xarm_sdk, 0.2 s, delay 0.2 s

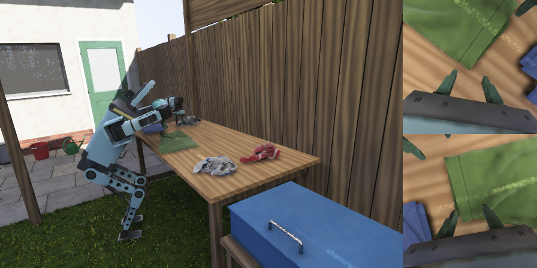R 406 115 292, 24 6 -97, 25 -97 1, 57. L 545 194 292, -6 -3 -100, -63 78 1, 57. Base. Camera 354 -1878 776, 18 94 -28, 98 -20 -6
right.set_servo_cartesian([406.2, 115.2, 292.1, 179.7, -14.1, 14.7])
right.set_gripper_position(440)
left.set_servo_cartesian([544.8, 194.2, 292.1, 179.2, -4.1, -141.0])
left.set_gripper_position(441)
base.move(0.0, 0.0, 0.0)

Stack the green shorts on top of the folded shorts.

right.set_servo_cartesian([399.7, 138.1, 284.0, 179.5, -14.8, 16.3])
right.set_gripper_position(417)
left.set_servo_cartesian([541.8, 192.9, 285.2, 179.9, -4.8, -157.6])
left.set_gripper_position(418)
base.move(-0.1, 0.0, 0.0)
